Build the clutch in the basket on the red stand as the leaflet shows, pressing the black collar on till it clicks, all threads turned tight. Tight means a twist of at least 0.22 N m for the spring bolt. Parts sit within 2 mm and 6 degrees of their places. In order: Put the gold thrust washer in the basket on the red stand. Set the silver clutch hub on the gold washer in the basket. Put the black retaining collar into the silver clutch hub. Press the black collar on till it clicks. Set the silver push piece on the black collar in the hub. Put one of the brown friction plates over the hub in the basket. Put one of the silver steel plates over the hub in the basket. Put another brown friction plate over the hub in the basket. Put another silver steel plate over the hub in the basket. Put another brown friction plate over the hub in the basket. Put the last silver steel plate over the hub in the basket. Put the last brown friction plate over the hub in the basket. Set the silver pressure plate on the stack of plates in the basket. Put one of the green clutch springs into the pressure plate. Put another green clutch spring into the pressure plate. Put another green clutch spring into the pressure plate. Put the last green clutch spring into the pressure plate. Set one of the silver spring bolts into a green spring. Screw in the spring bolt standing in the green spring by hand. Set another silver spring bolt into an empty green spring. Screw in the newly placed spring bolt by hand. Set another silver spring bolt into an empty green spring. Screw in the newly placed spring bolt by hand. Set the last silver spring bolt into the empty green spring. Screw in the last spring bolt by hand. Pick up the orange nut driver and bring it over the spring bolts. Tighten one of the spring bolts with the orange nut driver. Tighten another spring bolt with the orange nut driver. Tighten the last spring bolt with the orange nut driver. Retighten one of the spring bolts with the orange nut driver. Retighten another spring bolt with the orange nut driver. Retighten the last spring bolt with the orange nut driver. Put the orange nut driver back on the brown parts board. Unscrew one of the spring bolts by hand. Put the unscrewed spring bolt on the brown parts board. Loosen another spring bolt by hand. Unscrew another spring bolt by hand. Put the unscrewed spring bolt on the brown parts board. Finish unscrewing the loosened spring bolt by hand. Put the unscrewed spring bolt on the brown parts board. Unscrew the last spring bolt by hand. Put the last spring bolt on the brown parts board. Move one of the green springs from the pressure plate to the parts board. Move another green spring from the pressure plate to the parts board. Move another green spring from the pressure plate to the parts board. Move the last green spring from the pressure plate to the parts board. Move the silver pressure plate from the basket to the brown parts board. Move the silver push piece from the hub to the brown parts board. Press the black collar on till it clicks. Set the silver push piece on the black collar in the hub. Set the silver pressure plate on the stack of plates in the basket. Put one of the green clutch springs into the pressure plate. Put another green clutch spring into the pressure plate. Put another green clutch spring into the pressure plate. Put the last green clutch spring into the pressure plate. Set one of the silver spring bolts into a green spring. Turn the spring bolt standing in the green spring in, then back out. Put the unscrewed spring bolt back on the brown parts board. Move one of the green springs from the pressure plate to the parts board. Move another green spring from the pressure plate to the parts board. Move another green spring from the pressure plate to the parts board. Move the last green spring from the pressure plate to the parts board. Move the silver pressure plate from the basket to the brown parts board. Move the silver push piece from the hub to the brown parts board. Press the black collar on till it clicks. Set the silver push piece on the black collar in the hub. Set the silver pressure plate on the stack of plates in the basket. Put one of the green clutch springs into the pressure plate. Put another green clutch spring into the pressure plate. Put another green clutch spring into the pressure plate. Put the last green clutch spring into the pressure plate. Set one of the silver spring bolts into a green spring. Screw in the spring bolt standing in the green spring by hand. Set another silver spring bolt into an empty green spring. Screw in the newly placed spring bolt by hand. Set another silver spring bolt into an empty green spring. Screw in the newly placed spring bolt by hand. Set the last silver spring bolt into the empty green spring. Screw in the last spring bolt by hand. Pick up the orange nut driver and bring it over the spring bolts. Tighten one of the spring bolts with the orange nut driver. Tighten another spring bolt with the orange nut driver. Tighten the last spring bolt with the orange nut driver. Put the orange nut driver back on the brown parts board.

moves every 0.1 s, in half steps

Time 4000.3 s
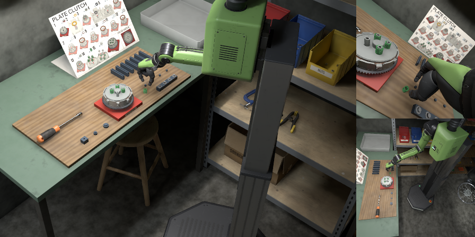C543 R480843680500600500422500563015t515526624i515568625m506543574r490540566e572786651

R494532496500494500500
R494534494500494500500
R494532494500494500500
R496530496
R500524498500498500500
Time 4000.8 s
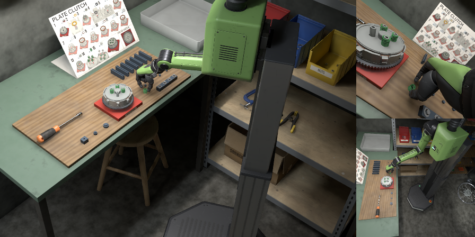C543 R479851679501600500420501560015t515526624i515568625m506543574r490540566e569787648

R500518500500498500500
R500510500
hold
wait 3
R500498498
hold
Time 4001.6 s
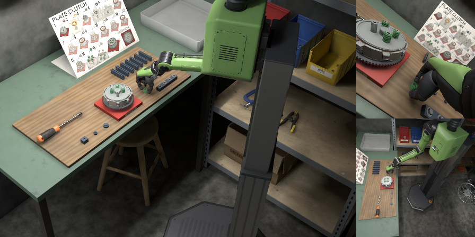C543 R479853679500600500419500559015t515526624i515568625m506543574r490540566e568787648

hold
hold
Rt500505500i500496500
hold
Ri500496500
Rt500504500i500496500
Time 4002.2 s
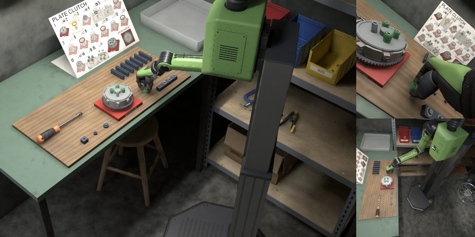C543 R479853679500600500419500559008t515531624i515564625m506543574r490540566e568787648

Rt500504500i500496500
Rt500504500i500496500
Rt500499500i500499500
Rt501504499i501496499m500500499r500500499
Rm500500497r500500497
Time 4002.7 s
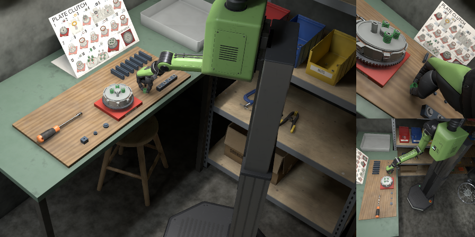C543 R479853679500600500419500559004t515533624i516561625m506543573r490540566e568787648

Rt501506499i501495499
Rt500505499m500500497r500500497
Rm500500497r500500497
hold
Rm500501498r500501498
